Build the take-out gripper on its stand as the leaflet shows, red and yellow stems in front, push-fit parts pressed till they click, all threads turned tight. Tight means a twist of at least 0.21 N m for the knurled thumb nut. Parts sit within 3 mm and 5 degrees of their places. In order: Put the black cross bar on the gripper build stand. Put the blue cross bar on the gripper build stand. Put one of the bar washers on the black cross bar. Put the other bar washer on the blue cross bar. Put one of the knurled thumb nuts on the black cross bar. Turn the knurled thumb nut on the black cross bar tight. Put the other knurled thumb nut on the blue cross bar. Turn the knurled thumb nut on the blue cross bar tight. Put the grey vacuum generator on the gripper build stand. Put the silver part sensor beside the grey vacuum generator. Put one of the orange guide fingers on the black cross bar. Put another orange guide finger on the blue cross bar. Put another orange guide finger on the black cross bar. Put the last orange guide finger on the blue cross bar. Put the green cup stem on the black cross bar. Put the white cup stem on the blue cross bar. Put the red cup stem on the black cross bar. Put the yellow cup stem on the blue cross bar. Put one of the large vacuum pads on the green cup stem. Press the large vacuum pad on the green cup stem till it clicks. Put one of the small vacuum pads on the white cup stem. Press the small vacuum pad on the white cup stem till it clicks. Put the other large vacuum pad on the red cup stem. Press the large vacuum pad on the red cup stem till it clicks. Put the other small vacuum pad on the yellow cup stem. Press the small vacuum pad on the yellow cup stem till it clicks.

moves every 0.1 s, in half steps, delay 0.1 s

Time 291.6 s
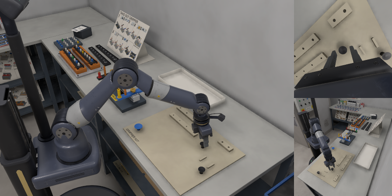C537 R556735476515599503522500402045e473638472

hold
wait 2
R498512499
R497524501
R497524501
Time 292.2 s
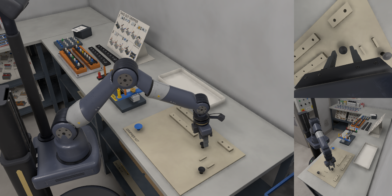C537 R556736477515599503522500402045e474638472

R498518499
R498510499
hold
hold
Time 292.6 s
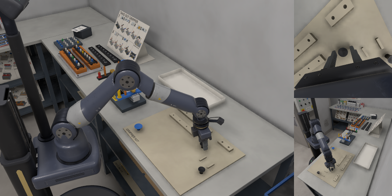C537 R556741477515599503522500402045e475640473

R498498499500500500460
R498498499500500500460
R498498499500500500460
hold
